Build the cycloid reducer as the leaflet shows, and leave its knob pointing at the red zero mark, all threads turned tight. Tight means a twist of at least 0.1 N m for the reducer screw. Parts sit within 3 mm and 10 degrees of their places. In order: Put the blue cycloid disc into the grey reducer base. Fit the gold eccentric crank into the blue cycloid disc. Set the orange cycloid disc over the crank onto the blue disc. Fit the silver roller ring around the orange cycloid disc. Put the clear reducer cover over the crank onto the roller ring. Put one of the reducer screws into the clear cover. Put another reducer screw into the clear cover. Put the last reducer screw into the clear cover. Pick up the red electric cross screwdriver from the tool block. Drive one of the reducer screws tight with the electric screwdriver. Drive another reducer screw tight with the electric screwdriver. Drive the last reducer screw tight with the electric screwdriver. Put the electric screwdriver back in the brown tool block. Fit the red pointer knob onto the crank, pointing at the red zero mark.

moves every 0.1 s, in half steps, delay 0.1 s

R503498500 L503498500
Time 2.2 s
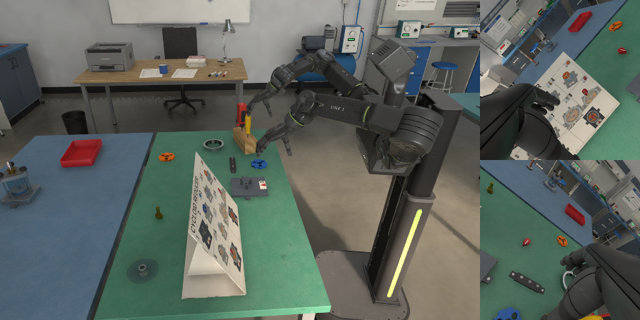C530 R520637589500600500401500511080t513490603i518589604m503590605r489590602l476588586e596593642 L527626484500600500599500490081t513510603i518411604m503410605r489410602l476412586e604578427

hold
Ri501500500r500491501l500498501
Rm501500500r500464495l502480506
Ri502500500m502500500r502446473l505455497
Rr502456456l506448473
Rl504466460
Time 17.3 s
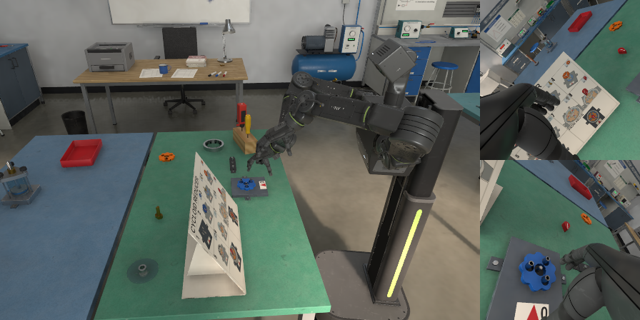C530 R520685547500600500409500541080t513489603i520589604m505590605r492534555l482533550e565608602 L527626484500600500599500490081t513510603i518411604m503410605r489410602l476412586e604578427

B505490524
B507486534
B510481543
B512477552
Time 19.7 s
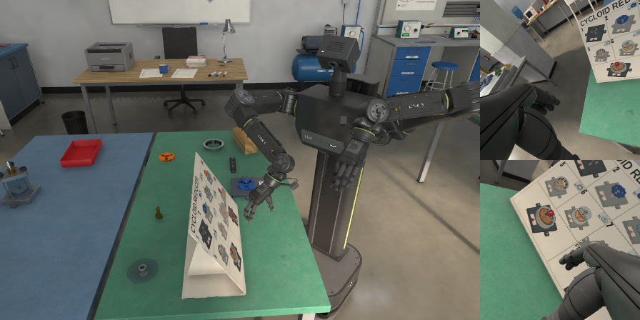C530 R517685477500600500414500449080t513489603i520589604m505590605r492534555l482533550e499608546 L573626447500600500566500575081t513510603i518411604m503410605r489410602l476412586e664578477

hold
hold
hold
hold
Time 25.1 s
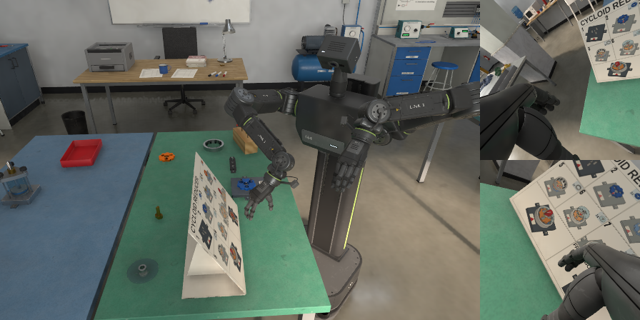C530 R517684480500600500414500449073t513498604i520581605m505584605r492534555l482533550e498606548 L573626446500600500566500575081t513510603i518411604m503410605r489410602l476412586e663578477

R480450620500490500500t500513500i500488500m501488500e475414590
R471450628502490499500t500512500i500489500m500488500e462432612
R458452629502490499500t500505500i500495500m500488500e455452631
R445454626502490499500t500503500i500495500m500495500e448476651
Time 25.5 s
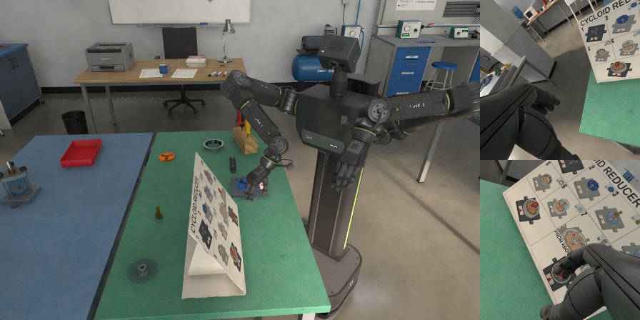C530 R513676499500600499417499444038t513515604i520565605m505567605r492534555l482533550e492591566 L573626447500600500566500575081t513510603i518411604m503410605r489410602l476412586e663578477

R433456621503490500500t500502500m500496500e450496665
R423460616503490500500t500507499i500495499m500498499l500500499e457510677
R413464607503490500500t500501500i500499500m500498500e464536685
R402470595500488500500t500506499i500496499m500497499e471570689
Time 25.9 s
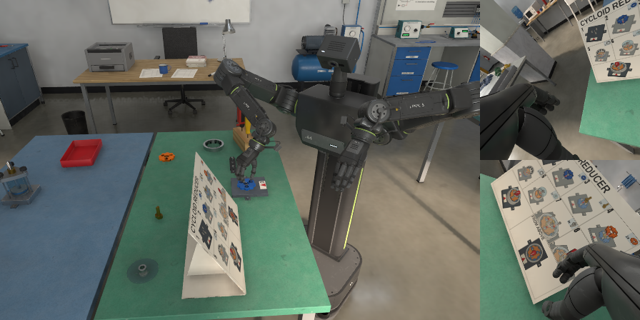C530 R502669518500600499421500439029t513519604i520560605m505561605r492534555l482533550e484591594 L573626447500600500566500575081t513510603i518411604m503410605r489410602l476412586e663578477

R389478583500488500500t500498501i500501501m500500501e480602679
R379486571500490500500i500501500l500500501e491616655
R370492557501490502500e502606622
R363500544501490502500t500499500e509580587
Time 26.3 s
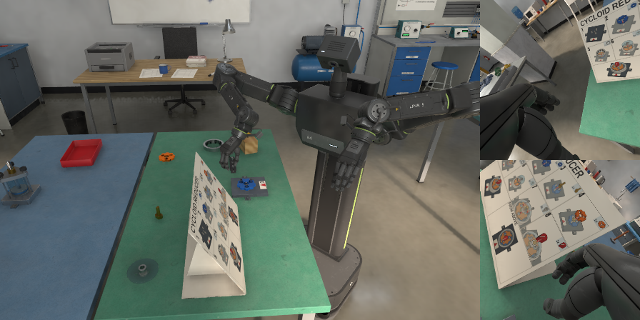C530 R485665530501600499425500434029t513519605i520560605m505561605r492534555l482533550e481608620 L573626447500600500566500575081t513510603i518411604m503410605r489410602l476412586e663578477

R362506527501490502500e508554552
R360514510501490502500e500534516
R363520491500490503500e491518484
R366526476500490503500
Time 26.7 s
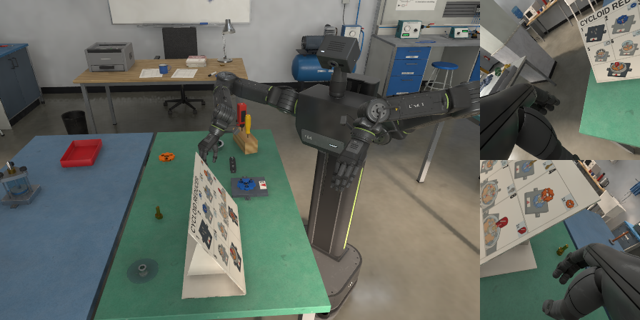C530 R463667534501600500429501430030t513518605i520561605m505561606r492534555l482533550e482615626 L573626447500600500566500575081t513510603i518411604m503410605r489410602l476412586e663578477

R373532459500490503500
R378538444500490503500
R386542432497490503500
R394546420497490503500
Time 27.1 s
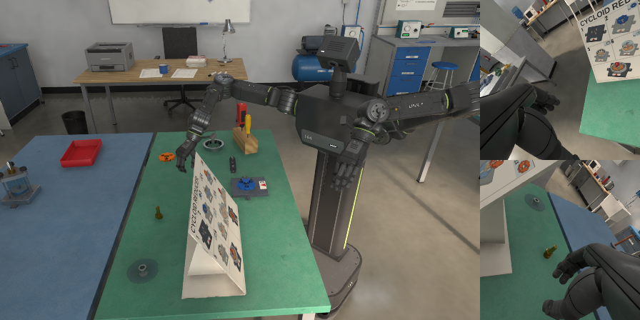C530 R444671529501600501432502426030t513518605i520561605m505561606r492534555l482533550e479615618 L573626447500600500566500575081t513510603i518411604m503410605r489410602l476412586e663578477

R404550411497490503500
R414552403498490504500e490532350
R425552398498490504500e500548344
R436548399498490504500
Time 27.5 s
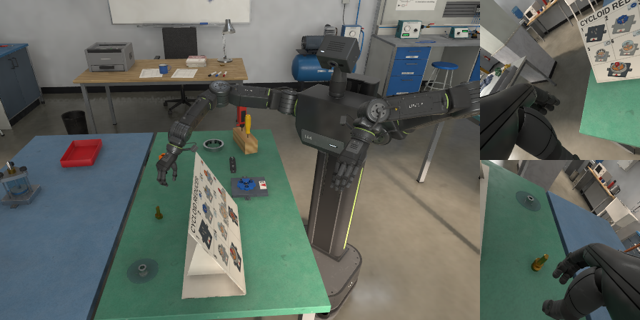C530 R427679516502600500437502423030t513518605i520561605m505561606r492534555l482533550e476618599 L573626447500600500566500575081t513510603i518411604m503410605r489410602l476412586e663578477

R453540411498492504500
R470534431
R486524456498496501500
R496512477498498501500
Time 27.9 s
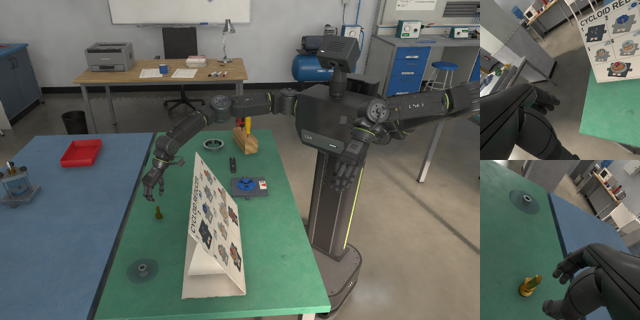C530 R418686502501600500441501420030t513518605i520561605m505561606r492534555l482533550e479627576 L573626447500600500566500575081t513510603i518411604m503410605r489410602l476412586e664578477

hold
hold
hold
hold
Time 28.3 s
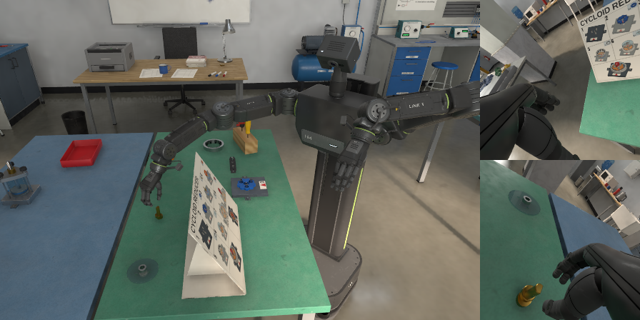C530 R417688499501600500441500419030t513518605i520561605m505561606r492534555l482533550e481630571 L573626447500600500566500575081t513510603i518411604m503410605r489410602l476412586e664578477

R516508494
R523520490
R523534490
R516542494
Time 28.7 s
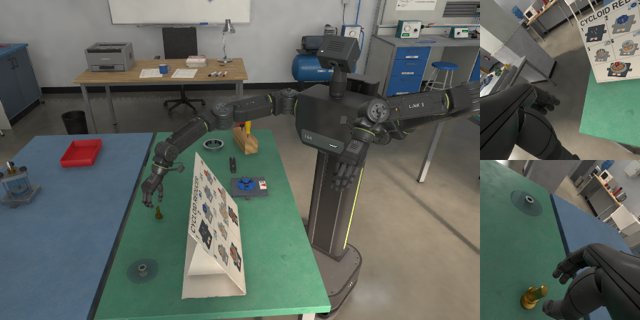C530 R419691498500600500441500419030t513518605i520561605m505561606r492534555l482533550e481631571 L573626447500600500566500575081t513510603i518411604m503410605r489410602l476412586e664578477

R510546496
R506542500
R504528502
hold
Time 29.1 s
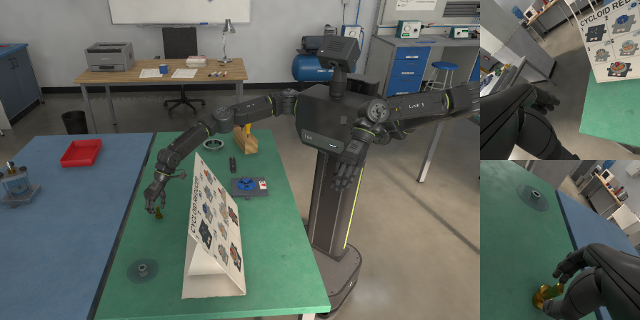C530 R420697497501600500441500419030t513518605i520561605m505561606r492534555l482533550e482634570 L573626447500600500566500575081t513510603i518411604m503410605r489410602l476412586e664578477

hold
R503500503t500503500i500498500m500497500
Rt500506500i500496500m500494500
Ri500496500
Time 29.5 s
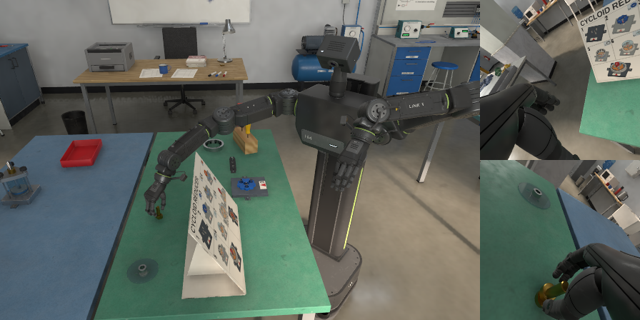C530 R420698497500600500441500419026t513520605i520559605m505558606r492534555l482533550e482636569 L573626447500600500566500575081t513510603i518411604m503410605r489410602l476412586e664578477

Rt500505500i500496500m500494500
Rt500504500i500496500m500494500
Rt500505500i500496500m500494500
Rt500505500i500496500m500494500
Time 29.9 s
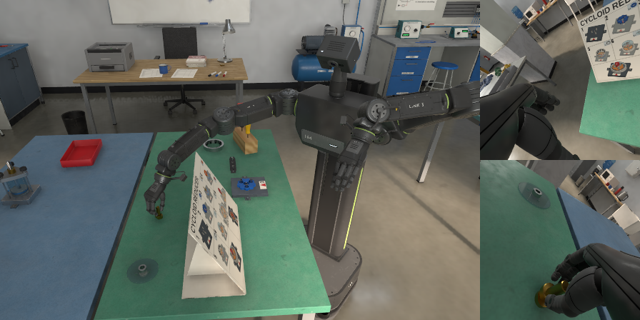C530 R420699497500600500441500419014t513526605i520554605m505551606r492534555l482533550e482636569 L573626447500600500566500575081t513510603i518411604m503410605r489410602l476412586e664578477

Rt500505500i500496500m500494500
Rt500500499i500496500m500499499
Rt500500499i500496500
Ri500495500
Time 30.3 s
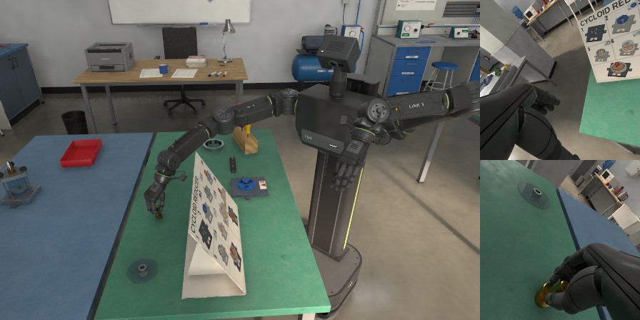C530 R420699497500600500441500419010t513527605i520549605m506550606r492534555l482533550e482636569 L573626447500600500566500575081t513510603i518411604m503410605r489410602l476412586e664578477

Ri500495500
Ri500495500
Rt500502500i500499500
Rt500506499i499499499m500497499r500500499l501500498
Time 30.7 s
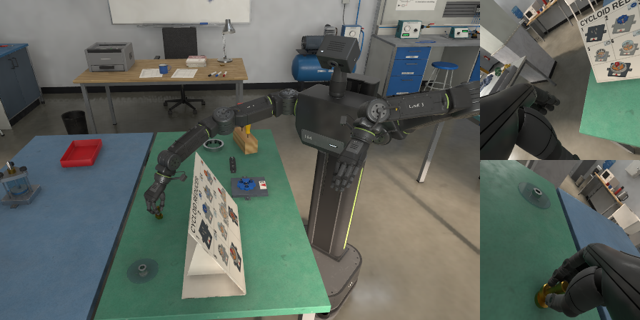C530 R420699497500600500441500419009t513526604i520546606m505550605r492534555l482533550e482636569 L573626447500600500566500575081t513510603i518411604m503410605r489410602l476412586e664578477

Rm500498499r500500498
Ri499498499m500497499
Ri500497499r500500498l500500498
Rr500500498
hold
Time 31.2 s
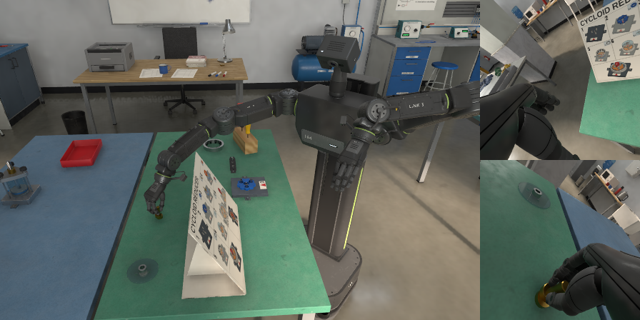C530 R420699497500600500441500419008t513527605i520546605m506549605r492534552l482533547e482636569 L573626447500600500566500575081t513510603i518411604m503410605r489410602l476412586e664578477

hold
hold
Rl500501499
R506496500
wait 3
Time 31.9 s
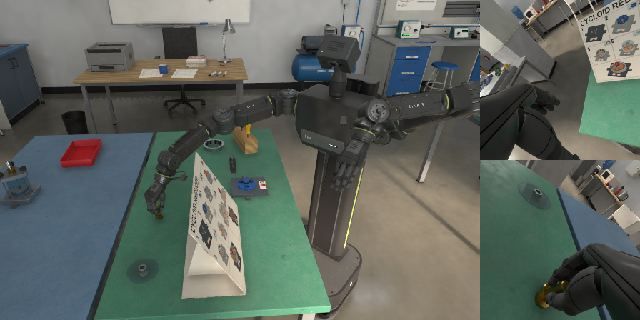C530 R420698497501600500441500419007t513527605i520546605m506549605r492534551l482534546e482636570 L573626447500600500566500575081t513510603i518411604m503410605r489410602l476412586e664578477

hold
R503490503e500490497 L501492502e496492498
R503476503e500476497 L501478502e496480498
R503458503e500462497 L503460503e496464498
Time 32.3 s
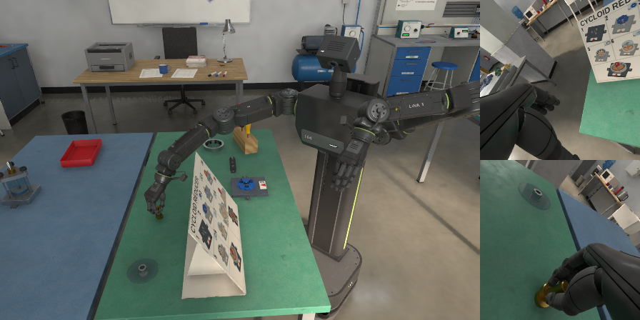C530 R420698497501600500441500419007t513527605i520546605m506549605r492534551l482534546e482634570 L573625447500600500566500575081t513510603i518411604m503410605r489410602l476412586e664577477

R504442502e500448500 L503444503e497450500
R504430502e498440501 L503434503e497442500
R504432502e500440500 L501436502e496440501
R503436503t501506498r499501499e502444499 L501440502e496444498
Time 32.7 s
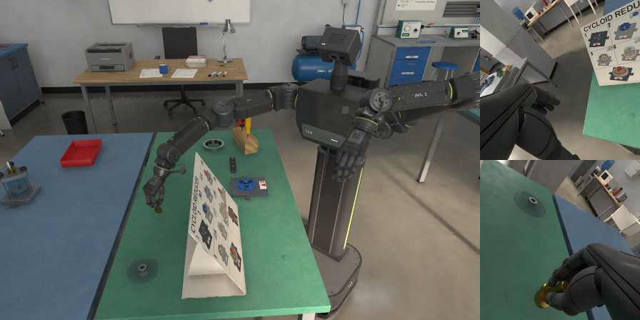C530 R420688497500600500441500419007t513527605i520546605m506549605r492534551l482534546e482625570 L573615447500600500566500575081t513510603i518411604m503410605r489410602l476412586e664569477

R503442503m499496499e500448497 L501444502e496444498
R503444503l500500499e502448496 L501444502e497446497
R503444503t501506498i499497499r500500499e502448496 L504444502e496444498
R503442503e502448496 L504444502e496444498
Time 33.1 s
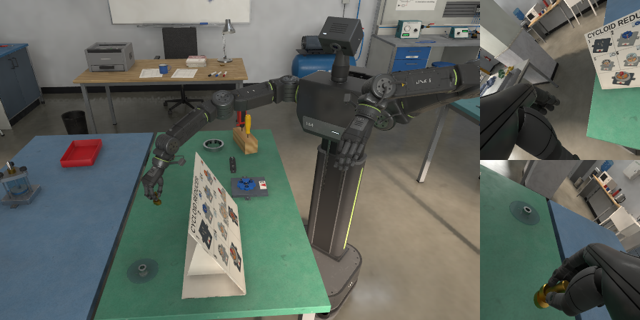C530 R420679497500600500441500419007t513528604i520546605m505549606r491535550l482534546e481616570 L573607447500600500566500575081t513510603i518411604m503410605r489410602l476412586e664560477

R504442502e502448496 L503444503e496444498
R504444502e502448496 L501446502e496444498
R504446502e502450496 L501446502e496446498
R503452503e503454495 L501454502e496448495
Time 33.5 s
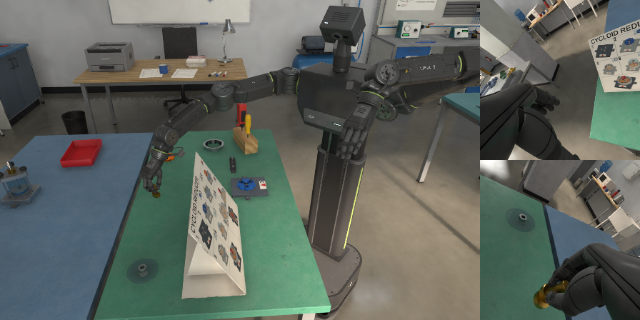C530 R420671497500600500441500419006t514528604i520546605m505549606r491535550l482534545e481610570 L573599447500600500566500575081t513510603i518411604m503410605r489410602l476412586e664554477

R503464503e505464490 L503466503e496456495
Re506482492
hold
Rt499506499m500496498
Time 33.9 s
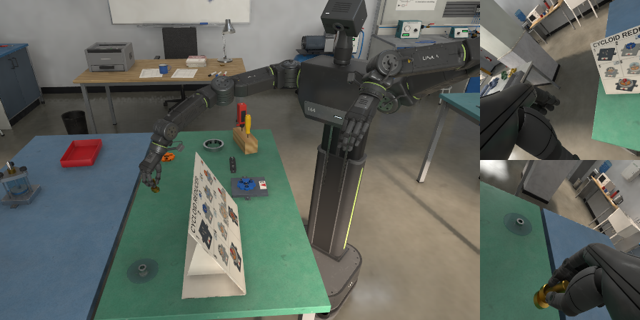C530 R420666497501600500441500419006t514528604i520546605m505549606r491535550l482534545e482603570 L573594447500600500566500575081t513510603i518411604m503410605r489410602l476412586e664546477

hold
hold
hold
R514498525500496503500
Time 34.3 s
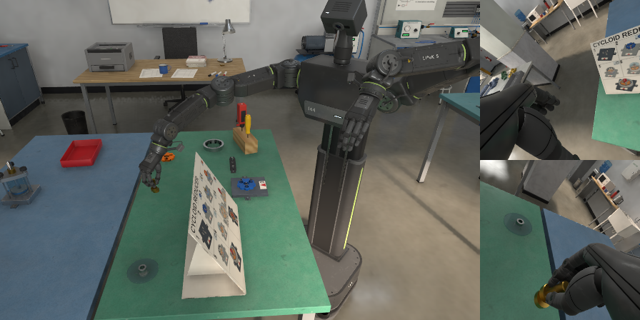C530 R420666497501600500441500419007t513528605i520545605m505549606r491535550l482534545e482603570 L573594447500600500566500575081t513510603i518411604m503410605r489410602l476412586e664546477

R526502549500492503500
R544506581500488500500
R559510602500484500500e472460633
R574512616500482497500
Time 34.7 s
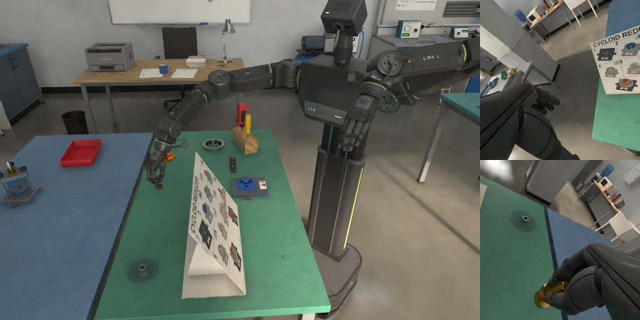C530 R425668507499600500446499416007t513528605i520545605m505549605r491535550l482534545e477598585 L573594447500600500566500575081t513510603i518411604m503410605r489410602l476412586e664546477

R586512618500482497500
R595514616500480497500
R601512611500480497500
R609510604500480497500e519494626
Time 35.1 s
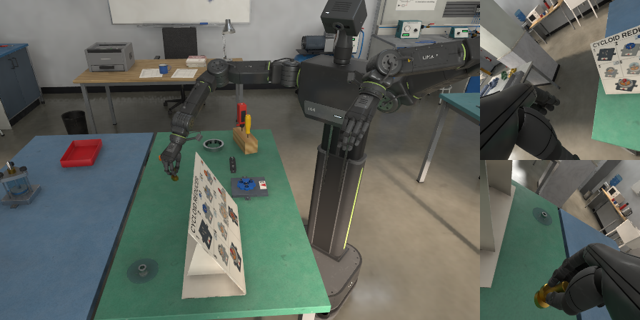C530 R438670525499600500455499411007t513528605i520545605m505549605r491535550l482534545e477594608 L573594447500600500566500575081t513510603i518411604m503410605r489410602l476412586e664546477

R615510599500480497500e527500617
R619512592500480497500
R624514586502480499500
R629514576502480499500
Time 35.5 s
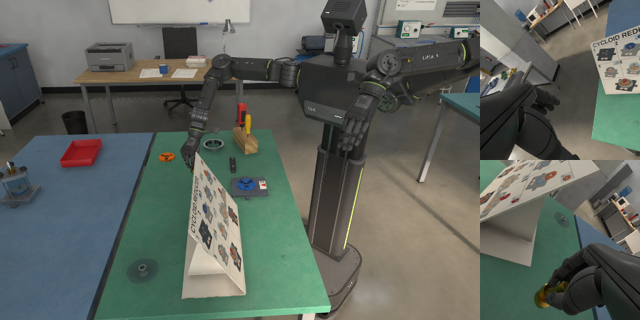C530 R456672540499600500464499407007t513528605i520545605m505549605r491535550l482534545e482595627 L573594447500600500566500575081t513510603i518411604m503410605r489410602l476412586e663546477

R631516566502480499500
R636520557502478499500
R640526546502478499500
R640532530500480497500
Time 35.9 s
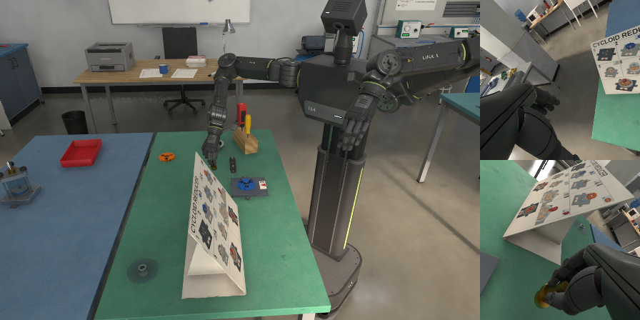C530 R474675549499600500474500404007t513528605i520545605m505549605r491535550l482534545e487597637 L573594447500600500566500575081t513510603i518411604m503410605r489410602l476412586e663546477

R639536514499480498500
R631542495499480498500
R619546482499482498500
R591548480502486499500
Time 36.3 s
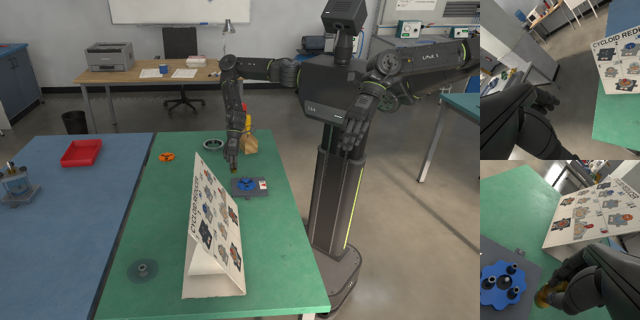C530 R495681551499600500484500401006t513528605i520545605m505549605r491535550l482534545e488599639 L573594447500600500566500575081t513510603i518411604m503410605r489410602l476412586e663546477

R562544480
R535530488500494500500
R517516496
hold
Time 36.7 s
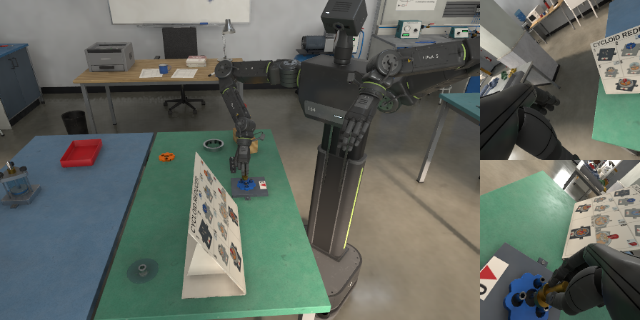C530 R505688548499600500490500401006t513528605i520545605m505549605r491535550l482534545e484603630 L573594447500600500566500575081t513510603i518411604m503410605r489410602l476412586e663546477

R503500503499500498500
R501498502
Rt499506498i499498500
hold
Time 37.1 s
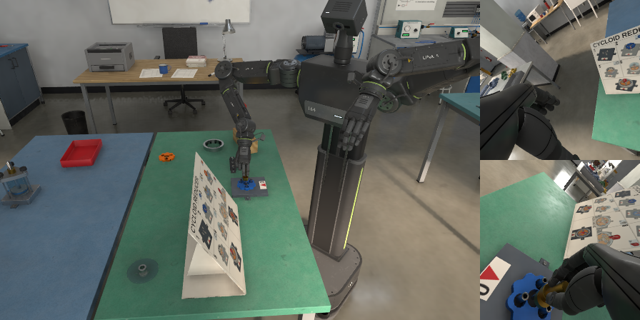C530 R505688548500600500490500401007t513528605i520546605m505549605r491535550l482534545e484603630 L573594447500600500566500575081t513510603i518411604m503410605r489410602l476412586e663546477

hold
hold
R500500500
hold
hold
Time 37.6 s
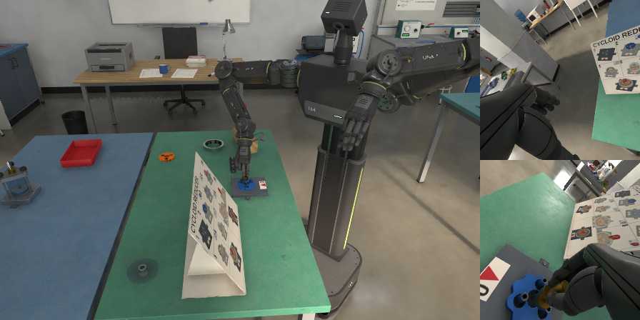C530 R505688548500600500490500401007t512528604i519545606m505549605r491535550l482534545e484603630 L573594447500600500566500575081t513510603i518411604m503410605r489410602l476412586e663546477

hold
R506510498
R509520495
R509528495
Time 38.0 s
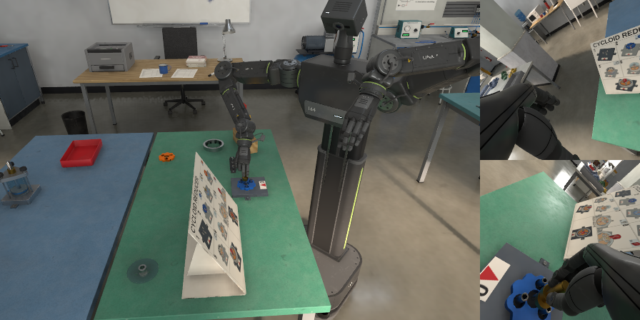C530 R505689548500600500490500401007t512528604i519545606m505549605r491535550l482534545e483604629 L573594447500600500566500575081t513510603i518411604m503410605r489410602l476412586e663546477

R506528498
R503526500
R501528502
R503522503
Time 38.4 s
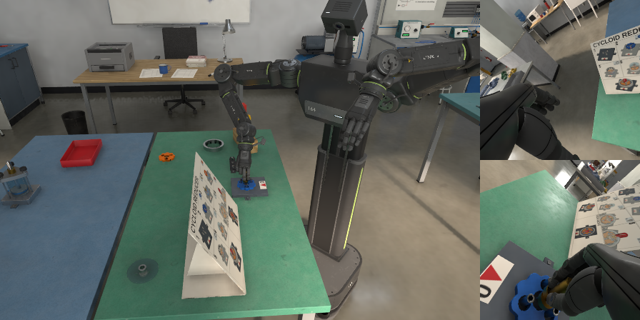C530 R506693547499600499490499401006t512528604i519544605m505548605r491535550l482534545e483606627 L573594447500600500566500575081t513510603i518411604m503410605r489410602l476412586e663546477

R501522504503502500500t501506499i500499499m500497500
hold
hold
hold
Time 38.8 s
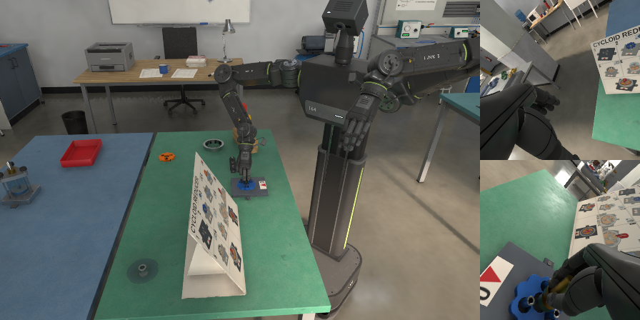C530 R506693547499600500489499401006t512527604i519544605m505548604r491535550l482534545e482606626 L573594447500600500566500575081t513510603i518411604m503410605r489410602l476412586e663546477

hold
R501508507
R501498507
R501486507
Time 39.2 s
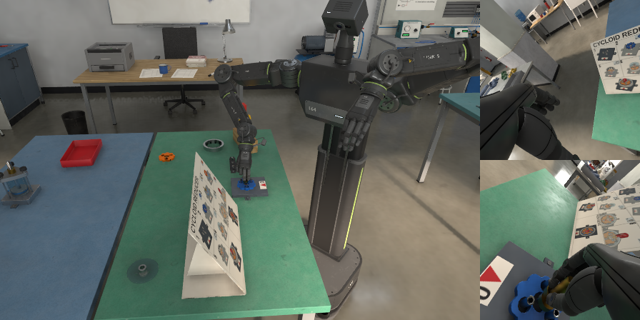C530 R506693547499600500489500401006t512527605i519544605m505548605r491535550l482534545e483606626 L573594447500600500566500575081t513510603i518411604m503410605r489410602l476412586e663546477

R502478506
R503478503
Rm500495497
hold
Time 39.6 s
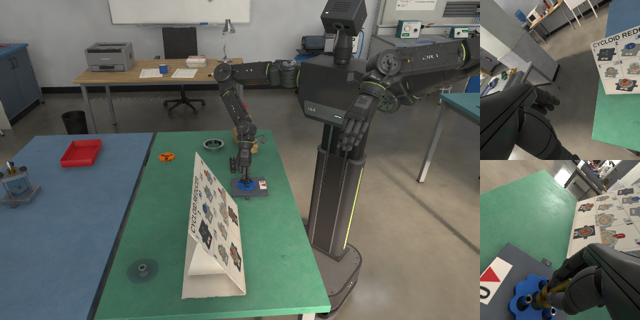C530 R506690547499600500489500401007t513528605i520545605m505549606r491535550l482534545e483605628 L573594447500600500566500575081t513510603i518411604m503410605r489410602l476412586e663546477

hold
hold
R501500502496494501500
R503500503491490502500
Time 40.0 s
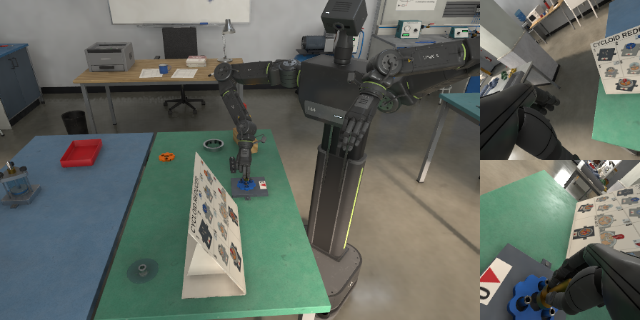C530 R506690547499600500490500401006t513528605i520545605m505549605r491535550l482534545e483605628 L573594447500600500566500575081t513510603i518411604m503410605r489410602l476412586e663546477

R502502506489488502500
R502502506489486502500
R502504506487486503500
R501504504488486505500
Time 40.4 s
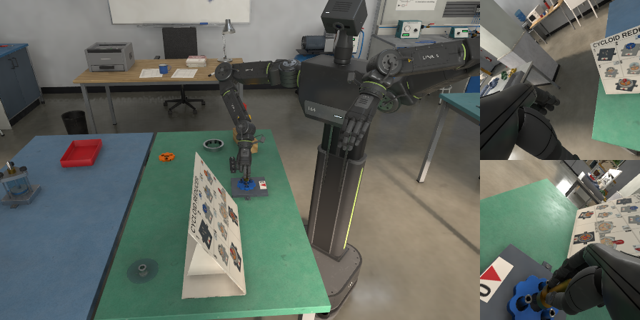C530 R506690548498600494497494400006t513528605i520545605m505549605r491535550l482534545e484605631 L573594447500600500566500575081t513510603i518411604m503410605r489410602l476412586e663546477

R503502503491490502500t499506498
hold
hold
hold
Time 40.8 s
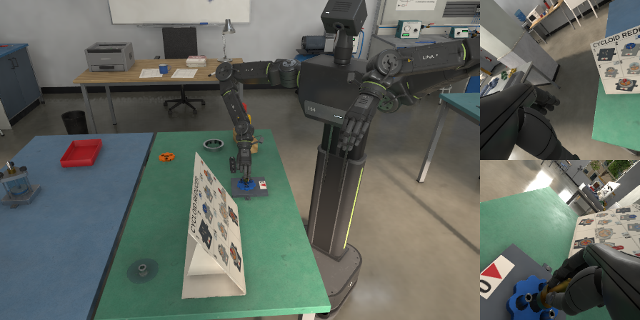C530 R506691548498599490501490401007t513528605i520545605m505549605r491535550l482534545e485605632 L573594447500600500566500575081t513510603i518411604m503410605r489410602l476412586e663546477

hold
R503504503
R503508503
R503510503
R501510502
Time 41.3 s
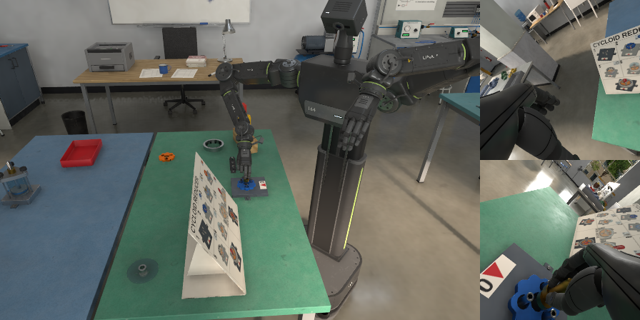C530 R506692548498599490501490401007t513527605i520545605m505549605r491535550l482534545e485606631 L573594447500600500566500575081t513510603i518411604m503410605r489410602l476412586e663546477

R501510502
R503510500
hold
hold
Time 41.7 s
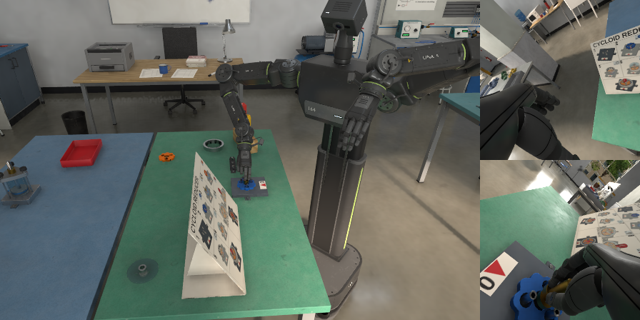C530 R506693548498599490501490401006t513527605i520545605m505549605r491535550l482534545e485607631 L573594447500600500566500575081t513510603i518411604m503410605r489410602l476412586e663546477

R501500502
hold
Rt498506498
hold
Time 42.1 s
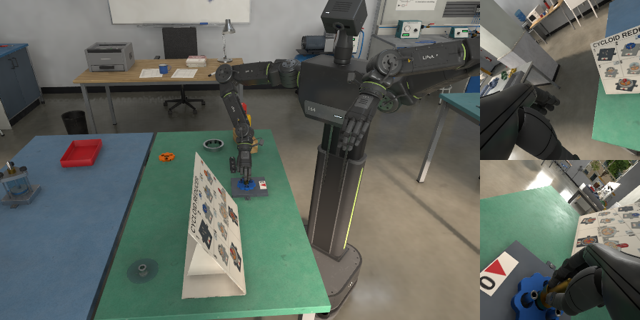C530 R506694548498599490501490401007t513527605i520545605m505549605r491535550l482534545e485607631 L573594447500600500566500575081t513510603i518411604m503410605r489410602l476412586e663546477

R501500502
R501504502
R501508502
R501510502
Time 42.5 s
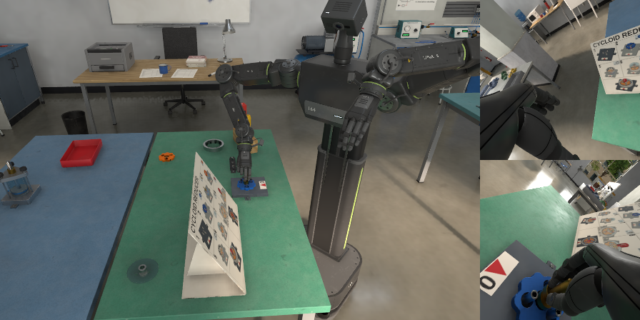C530 R506694548498599490501490401007t512527604i519544605m505549605r491535550l482534545e485607631 L573594447500600500566500575081t513510603i518411604m503410605r489410602l476412586e663546477

R501508502
hold
R501502502
hold
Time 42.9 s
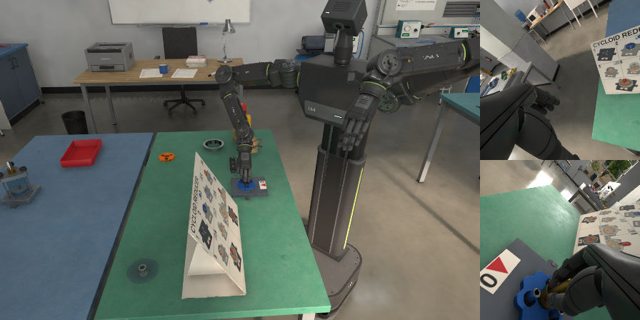C530 R506695548498599490501490401007t512527604i519544605m505549605r491535550l482534545e484608630 L573594447500600500566500575081t513510603i518411604m503410605r489410602l476412586e663546477

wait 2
R501502502
R501504502
R501508502
R501508502
